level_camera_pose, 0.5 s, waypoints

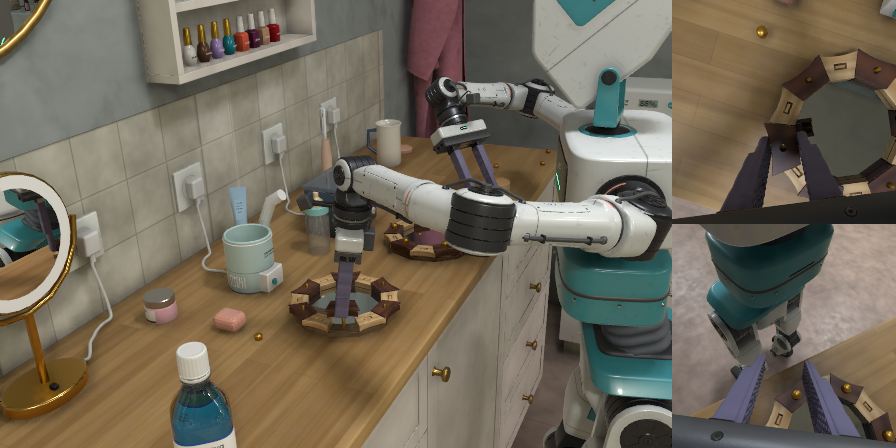R 310 582 1516, 31 76 -57, -88 0 -47, 47. L -21 653 1148, -14 99 0, 3 0 100, 34. Base. Camera 715, -2 39 92, 100 5 0
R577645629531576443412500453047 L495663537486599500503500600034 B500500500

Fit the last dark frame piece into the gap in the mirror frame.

L495668537486599501503499600026
